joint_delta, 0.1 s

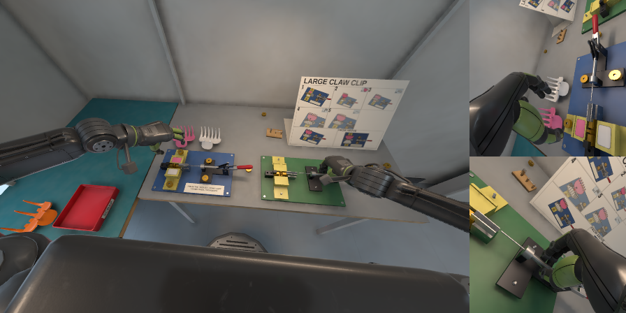R joints 39 78 -71 125 21 -50 66, 408 -322 57, 8 -7 -99, 99 8 7, 2, tips 15 37 124, 24 55 126, 7 53 125, -10 43 56, -22 42 51. L joints 71 84 -87 127 67 -31 -4, 420 265 159, 29 4 -95, -61 78 -16, 66, tips 15 -6 124, 24 -87 125, 6 -87 125, -10 -40 66, -22 -39 59. Torso joints 454. Base. Head 5 56. Camera 93 6 611, 56 5 -83, 9 -100 0

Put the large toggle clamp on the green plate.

R495495499497490500506498t499516494i499495498m498489494r500500500l501500500 L500501500500500501500501t500500500i500500500m500499500r500500500l500500500 B500500500
